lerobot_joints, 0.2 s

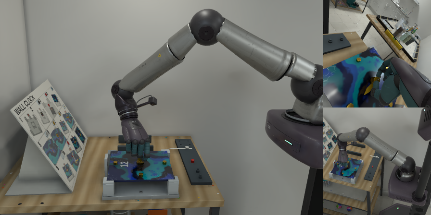R joints 8 65 -20 67 -135 -83 28, 555 -84 913, 0 0 -100, -37 93 0, 4, tips 18 33 106, 19 59 108, 6 45 63, -10 43 56, -22 42 51. Torso joints 775. Base. Camera 599 789 1352, -12 -95 -28, -99 11 4
{"j1.pos": 7.5, "j2.pos": 65.0, "j3.pos": -20.1, "j4.pos": 67.1, "j5.pos": -135.2, "j6.pos": -83.4, "j7.pos": 28.1, "grip.pos": 5, "thumb_x.pos": 17.9, "thumb_y.pos": 32.8, "thumb_z.pos": 106.2, "index_x.pos": 18.8, "index_y.pos": 59.3, "index_z.pos": 107.8, "middle_x.pos": 6.4, "middle_y.pos": 45.2, "middle_z.pos": 63.2, "ring_x.pos": -9.9, "ring_y.pos": 42.7, "ring_z.pos": 56.0, "little_x.pos": -21.7, "little_y.pos": 41.7, "little_z.pos": 51.3, "t1.pos": 774.7, "forward.pos": 0.0, "left.pos": 0.0, "turn_left.pos": 0.0}

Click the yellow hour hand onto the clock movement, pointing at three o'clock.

{"j1.pos": 7.6, "j2.pos": 65.9, "j3.pos": -20.0, "j4.pos": 66.9, "j5.pos": -135.0, "j6.pos": -82.7, "j7.pos": 27.7, "grip.pos": 0, "thumb_x.pos": 17.5, "thumb_y.pos": 34.8, "thumb_z.pos": 104.3, "index_x.pos": 19.6, "index_y.pos": 54.3, "index_z.pos": 104.9, "middle_x.pos": 6.4, "middle_y.pos": 45.0, "middle_z.pos": 63.8, "ring_x.pos": -10.2, "ring_y.pos": 43.2, "ring_z.pos": 56.4, "little_x.pos": -21.2, "little_y.pos": 41.6, "little_z.pos": 51.8, "t1.pos": 774.7, "forward.pos": 0.1, "left.pos": 0.1, "turn_left.pos": 0.0}
